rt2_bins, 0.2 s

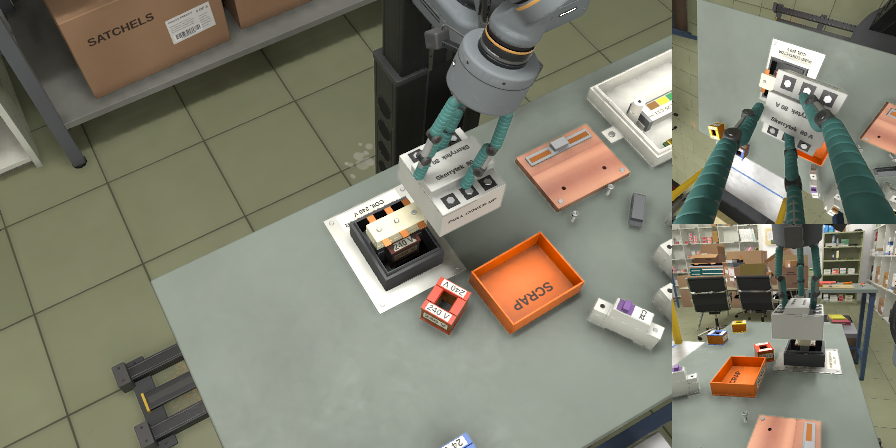R 400 -322 1235, 0 -34 -94, -87 47 -17, 64. Camera 876 -695 2072, -48 20 -86, 47 88 -5

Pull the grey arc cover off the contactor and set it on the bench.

0 131 159 112 128 128 128 147
